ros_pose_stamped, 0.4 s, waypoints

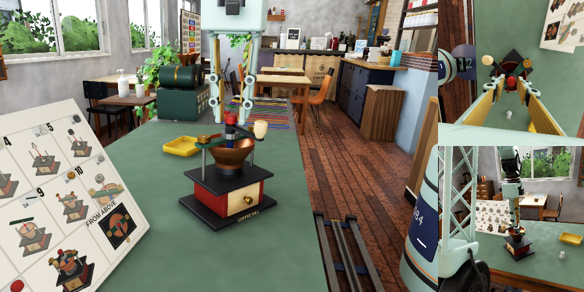R 591 41 232, 0 0 -100, 100 -7 0, 38. Camera 503 674 380, 17 -93 -34, -98 -19 2
pose: {position: {x: 0.5914, y: 0.0413, z: 0.2318}, orientation: {x: 0.733, y: 0.680, z: -0.001, w: 0.000}}
gripper: {position: 0.0384}

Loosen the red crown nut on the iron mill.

pose: {position: {x: 0.5914, y: 0.0413, z: 0.2319}, orientation: {x: 0.916, y: 0.402, z: -0.001, w: 0.000}}
